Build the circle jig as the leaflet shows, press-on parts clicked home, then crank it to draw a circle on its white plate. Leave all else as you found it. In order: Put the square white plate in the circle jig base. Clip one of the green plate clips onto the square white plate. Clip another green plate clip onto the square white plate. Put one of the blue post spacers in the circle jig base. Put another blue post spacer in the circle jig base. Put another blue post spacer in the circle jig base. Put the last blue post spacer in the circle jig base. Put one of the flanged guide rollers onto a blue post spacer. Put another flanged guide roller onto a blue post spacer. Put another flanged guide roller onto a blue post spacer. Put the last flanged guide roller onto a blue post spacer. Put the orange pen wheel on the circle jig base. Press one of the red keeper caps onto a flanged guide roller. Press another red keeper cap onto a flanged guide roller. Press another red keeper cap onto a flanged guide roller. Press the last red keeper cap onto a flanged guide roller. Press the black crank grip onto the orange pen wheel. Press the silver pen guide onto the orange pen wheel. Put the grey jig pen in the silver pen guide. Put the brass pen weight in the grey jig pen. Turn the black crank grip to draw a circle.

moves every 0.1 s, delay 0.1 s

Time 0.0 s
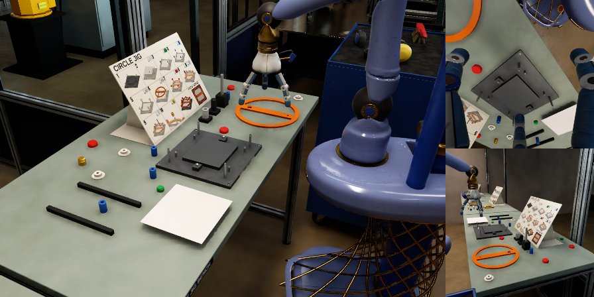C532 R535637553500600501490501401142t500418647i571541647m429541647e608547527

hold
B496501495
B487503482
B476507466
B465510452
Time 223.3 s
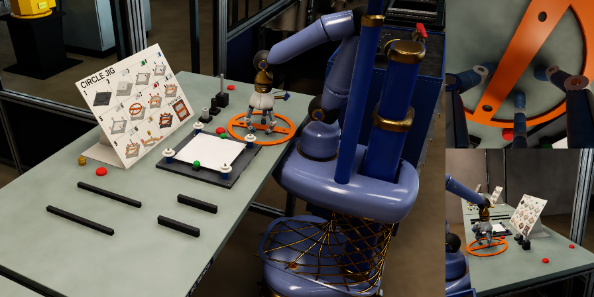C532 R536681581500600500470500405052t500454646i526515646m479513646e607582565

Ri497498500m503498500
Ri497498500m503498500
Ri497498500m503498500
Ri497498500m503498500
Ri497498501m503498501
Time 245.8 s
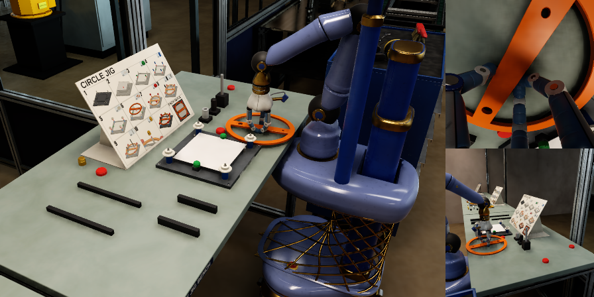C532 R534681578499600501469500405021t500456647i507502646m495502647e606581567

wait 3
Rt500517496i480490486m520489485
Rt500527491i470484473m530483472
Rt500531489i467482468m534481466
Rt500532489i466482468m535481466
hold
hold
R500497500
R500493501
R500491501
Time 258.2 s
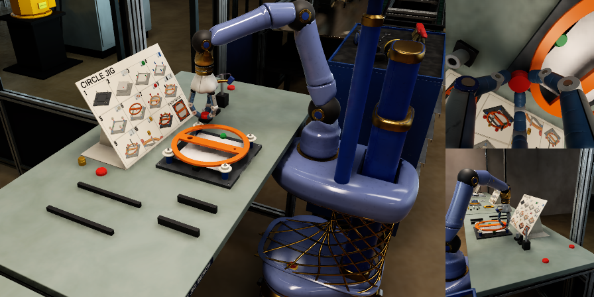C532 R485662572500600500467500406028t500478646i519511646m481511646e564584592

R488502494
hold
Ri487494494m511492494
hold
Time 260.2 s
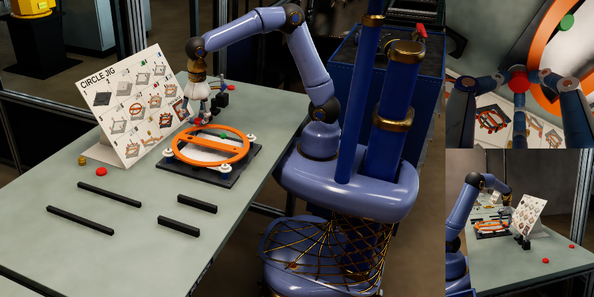C532 R481667570499600500467500406027t500478645i518510646m481510645e557588595

hold
hold
R500502500t500513495i484490492m516491493
R500500500t500510496i487492494m513493494
R500499500t500509497i489494495m511494495
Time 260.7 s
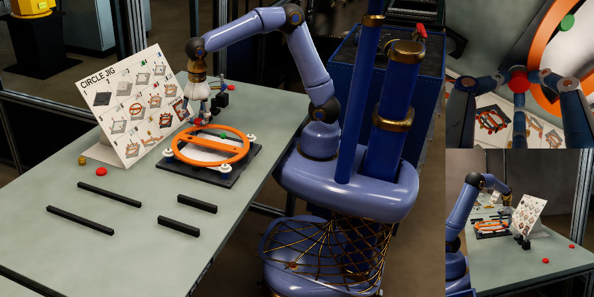C532 R481667570499600500467500406027t500478646i518510646m481510646e557588595

R500498500t500508497i491495496m509495496
Rt500507498i492495497m508495497
Rt500506498i492496497m507496497
Ri493496497
Rm506496498
Rt500504498i495497498m505497498
Rt500501499i498499499m502499499
Rt500499500i501500500m500500499
Rt500499500i501501500m499501500
Rt500498500i502501500m498501500
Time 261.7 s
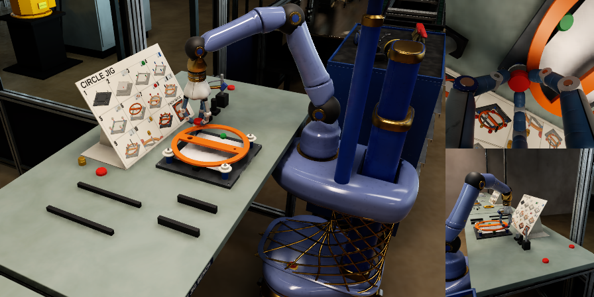C532 R481667570499600500467500406032t500475646i521511647m479512646e557588595

Rt500498500i502501500m498501500
Rt500498500m498501500
Ri502502500m498501500
R501498502t500498500i503502500m497502500
R504487509t500497500i504503500m497502500
R508476517i503502500
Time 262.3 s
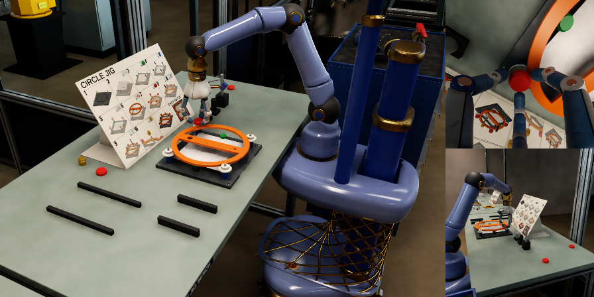C532 R481666571499600500467500406039t500473646i524513647m476513646e557588595

R514474529
R518478540
R521479544
R521480544
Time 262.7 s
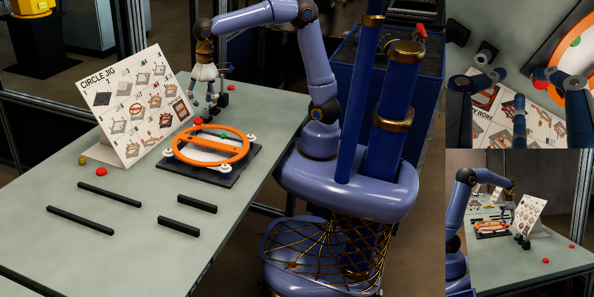C532 R488655585499600500467499406043t500470646i526515647m475515646e567584594

R521480544
R520480545
R520480545
R521480545
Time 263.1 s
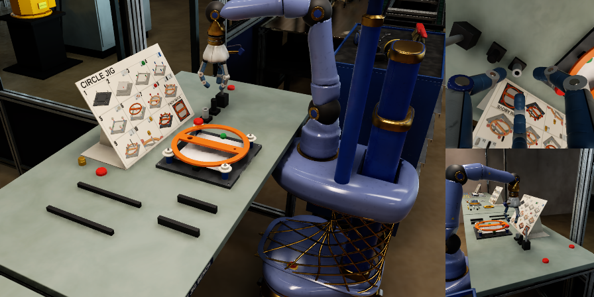C532 R497646605499600500467499406043t500470646i526515647m475515646e577581591

R521480545
R520482545
R518492547
R515502549
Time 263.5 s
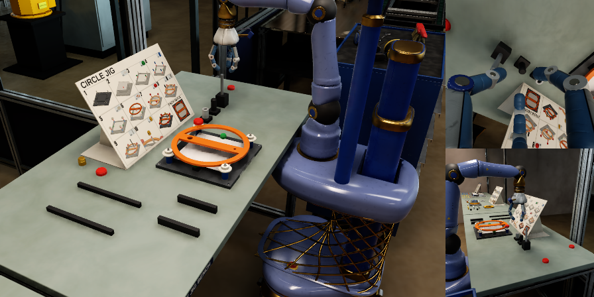C532 R506638625499600500467500406043t500470646i526515647m475515646e581580590

R510514548
R506524545
R503531542501501500500
R502534540
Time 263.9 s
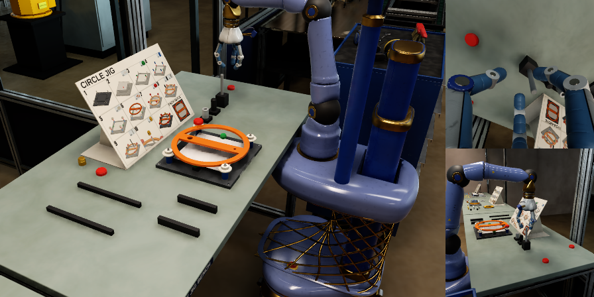C532 R511645645500600500467500406043t500470646i526515647m475515646e579582599

R501535539e494511530
R501535539
R501534538
R500532536
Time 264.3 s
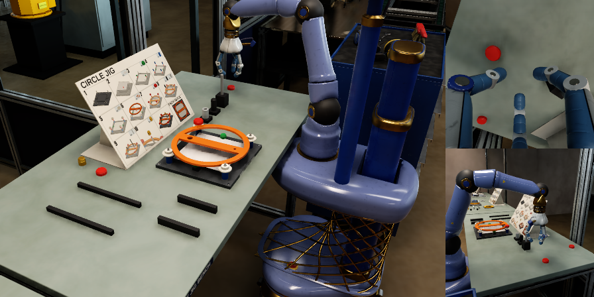C532 R512661663500600500466500406043t500470646i526515647m475515646e576587612

R500529531
R500523525
R500513513
R499504504
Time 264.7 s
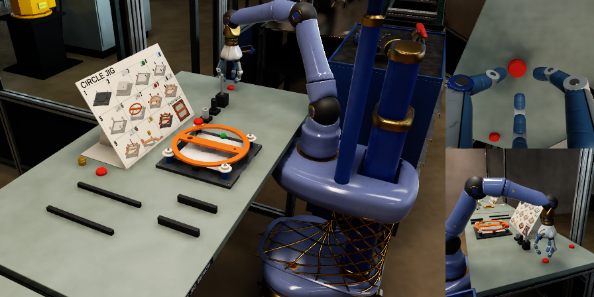C532 R512672676500600500466500406043t500470646i526515647m475515646e573593623

hold
hold
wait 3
R499499499
hold
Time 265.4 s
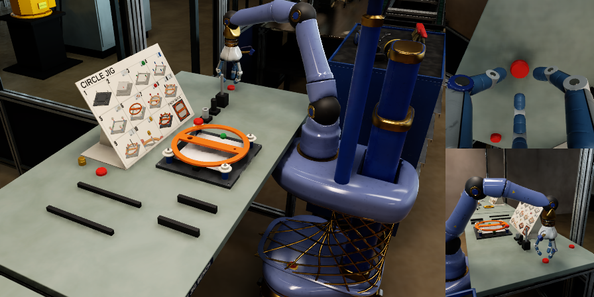C532 R512672676499600501466500406043t500470646i526515647m475515646e573593624

hold
hold
R502511500
R503521501
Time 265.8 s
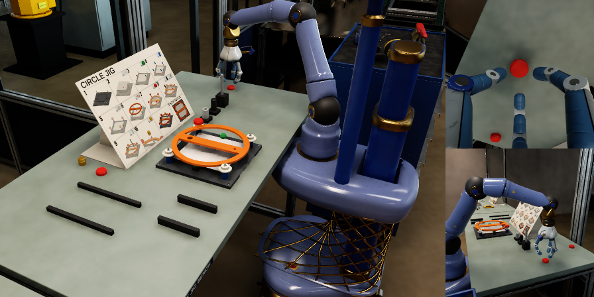C532 R512673676499600501466500406043t500470646i526515647m475515646e573593624

R502521501
R501516500
R501509500
R500503500
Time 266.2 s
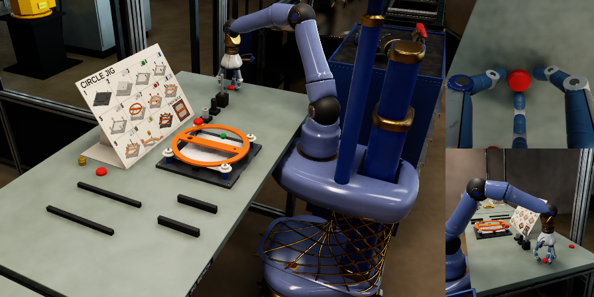C532 R513681676499600500466500406043t500470646i526515646m475515646e572594626

Rt500502500i498499500m502499500
R500501500t500504500i496498500m504498500
hold
Rt500504500m504498500
Rt500504500i497498500m504498500
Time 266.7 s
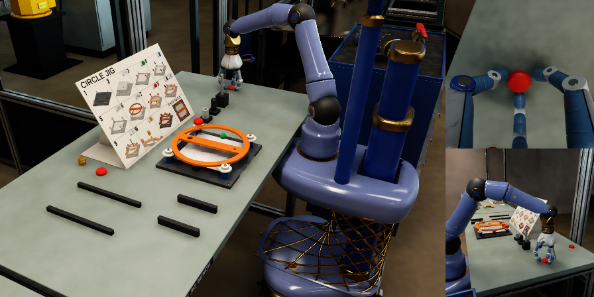C532 R513681676499600501466500406037t500473646i524514646m477513646e572594626

Rt500504500i497498500
Rt500504500i497498500m504498500
Rt500499500i497498500m501499500
Rt500501499i498499499m502498499
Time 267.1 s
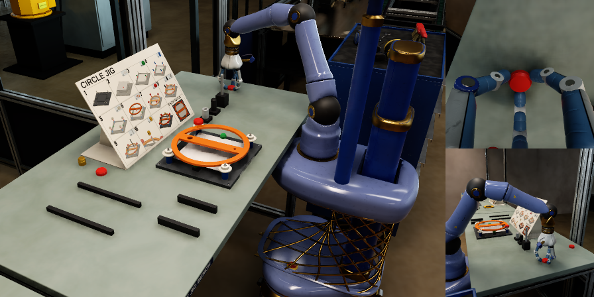C532 R513681676499600501466500406031t500476646i521512646m480511647e572594626

Rt500506498i493496497m507496497
Rt500511496i489494495m512493494
Rt500511496i488493495m513492494
Ri488493494
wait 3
Re495499497
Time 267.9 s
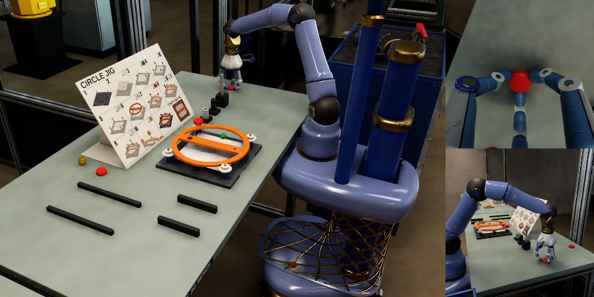C532 R513681676499600501466501406028t500478646i519511646m481511646e572594626

Re492498494
R501497498
R503490494e498494488
R506485485e502489482
